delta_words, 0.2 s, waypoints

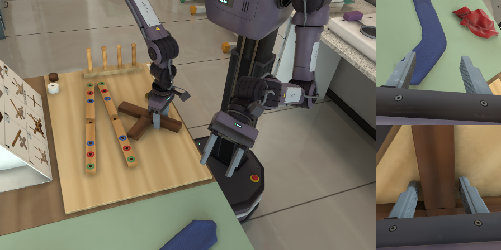R -23 832 958, 0 100 0, -41 0 -91, 54. L 125 632 575, -38 57 -73, -92 -35 20, 60. Base. Camera 1674, 6 66 75, 100 -9 0

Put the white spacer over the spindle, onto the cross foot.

R up 10 L right 0 tipaway 0 B500500500
